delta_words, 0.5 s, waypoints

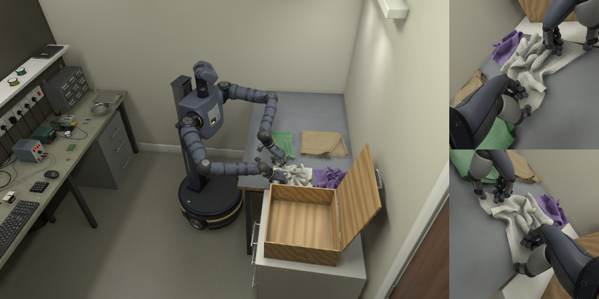R 215 1500 1340, 0 100 0, 93 -1 36, 42, tips 15 15 125, 21 72 126, 4 73 125, -12 71 121, -28 75 110. L 237 1501 1508, 0 100 0, -89 0 45, 19, tips 16 -34 121, 21 -66 124, 4 -70 124, -13 -68 122, -27 -70 109. Base. Camera 1517, -4 67 74, 100 7 0

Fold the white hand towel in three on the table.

R left 1 down 2 near 1 tipaway 0 close 19t500511500i500491500m500491500r500490500l500491500 L down 2 tipaway 0 close 19t503472489i499521494m500517497r500509500l500509500 B500500500
